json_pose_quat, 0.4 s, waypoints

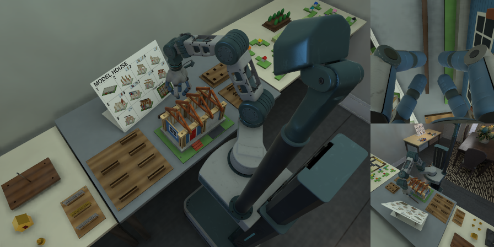R 542 -21 920, -10 1 -99, -67 74 7, 30, tips 0 -24 158, 25 0 158, 0 25 158, -25 0 158. Base. Camera -103 470 1819, 44 -36 -82, -64 -77 0
{"arm": {"position": [0.542, -0.021, 0.920], "rotation": [0.048, 0.360, -0.932, -0.022], "gripper": 0.030, "thumb": [0.000, -0.024, 0.158], "index": [0.025, 0.000, 0.158], "middle": [0.000, 0.025, 0.158], "ring": [-0.025, 0.000, 0.158]}, "base": [0.000, 0.000, 0.000]}

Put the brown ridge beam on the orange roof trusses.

{"arm": {"position": [0.547, -0.017, 0.824], "rotation": [0.043, 0.359, -0.932, -0.021], "index": [0.024, 0.000, 0.158], "ring": [-0.024, 0.000, 0.158]}}
